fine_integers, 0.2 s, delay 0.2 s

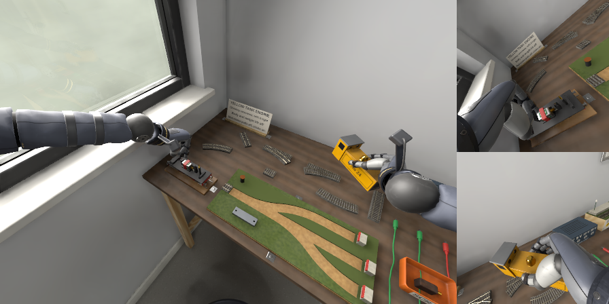R 503 -399 191, 74 20 -64, 26 -97 0, 41, tips 15 14 124, 21 70 125, 4 70 125, -12 71 121, -27 70 109. L 597 154 115, 3 -1 -100, -83 56 -3, 0, tips 21 -44 80, 17 -46 124, 6 -43 74, -10 -40 66, -22 -39 60. Base. Camera 131 -2 610, 70 0 -72, 0 -100 0
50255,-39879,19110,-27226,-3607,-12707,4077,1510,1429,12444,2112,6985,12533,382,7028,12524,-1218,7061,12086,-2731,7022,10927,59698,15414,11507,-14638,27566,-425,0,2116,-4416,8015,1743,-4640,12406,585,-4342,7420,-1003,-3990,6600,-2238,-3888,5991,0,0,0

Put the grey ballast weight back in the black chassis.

50241,-39735,19204,-27228,-3621,-12712,2584,1578,3624,12044,2017,5895,12319,422,6523,12416,-1206,6835,12018,-2729,6954,10924,59581,15482,11693,-14690,27747,-8,0,2116,-4425,7985,1741,-4756,12505,583,-4342,7411,-1004,-3990,6591,-2255,-3905,6050,-14,0,3
